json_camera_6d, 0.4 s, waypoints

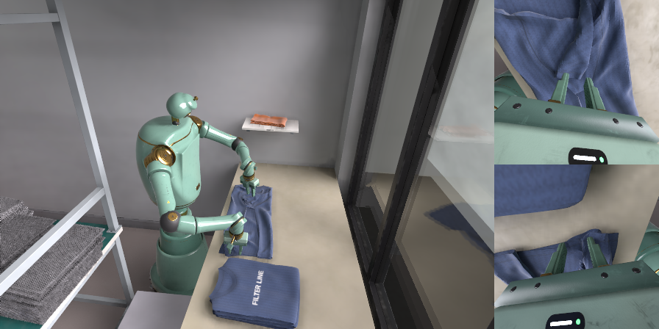R -59 428 1442, -6 82 57, -99 -10 3, 40. L 23 176 1792, 9 81 58, 77 31 -56, 30. Base. Camera 1877, 1 -88 -47
{"right": {"position": [-0.059, 0.428, 1.442], "rotation": [-0.080, 0.565, -0.821, -0.995, -0.097, 0.030], "gripper": 0.040}, "left": {"position": [0.023, 0.176, 1.792], "rotation": [0.631, -0.499, 0.594, 0.770, 0.309, -0.558], "gripper": 0.030}, "base": [0.000, 0.000, 0.000]}

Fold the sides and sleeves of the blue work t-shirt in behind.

{"right": {"position": [-0.058, 0.430, 1.442], "rotation": [-0.083, 0.567, -0.820, -0.995, -0.095, 0.035], "gripper": 0.029}, "left": {"position": [0.023, 0.176, 1.792], "rotation": [0.618, -0.504, 0.603, 0.780, 0.301, -0.549], "gripper": 0.030}, "base": [0.000, 0.000, 0.000]}
